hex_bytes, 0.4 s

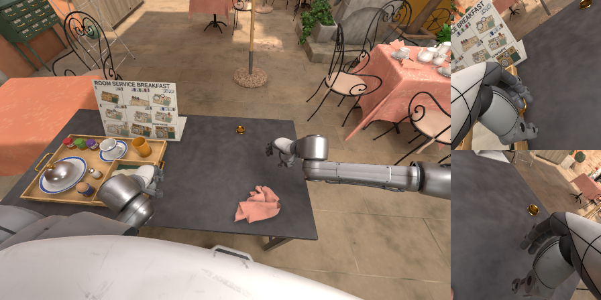R 218 647 412, 0 100 -1, -46 1 89, 51, tips 13 17 134, 26 84 135, 7 85 135, -11 44 71. L -260 623 277, 0 100 0, 7 1 -100, 34, tips 14 -25 134, 25 -76 136, 7 -76 136, -11 -44 71. Base. Head 14 54. Camera 1574, 0 81 58, 100 0 0

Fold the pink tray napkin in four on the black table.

8048027FF8008008008038008008008008008008008008008008008009D98907FA8077E77C4AB2800800800800800800800800800800800800800800800800800
